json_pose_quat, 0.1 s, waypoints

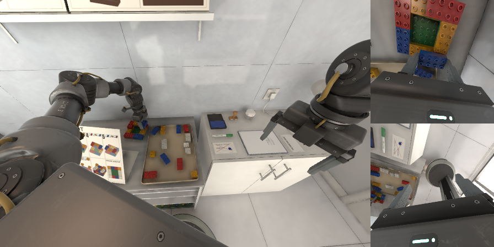R 381 -145 404, 0 0 -100, -51 -86 0, 110. L 548 526 62, 0 0 -100, 97 26 0, 62. Base. Camera 124 31 685, 63 27 -73, 39 -92 0
{"right": {"position": [0.381, -0.145, 0.404], "rotation": [0.000, 0.965, -0.262, -0.001], "gripper": 0.110}, "left": {"position": [0.548, 0.526, 0.062], "rotation": [0.001, -0.608, -0.794, 0.000], "gripper": 0.062}, "base": [0.000, 0.000, 0.000]}

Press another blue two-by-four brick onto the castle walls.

{"right": {"position": [0.380, -0.146, 0.404], "rotation": [-0.002, 0.966, -0.258, 0.000]}, "left": {"position": [0.548, 0.527, 0.051], "rotation": [-0.001, -0.612, -0.791, 0.000], "gripper": 0.051}}
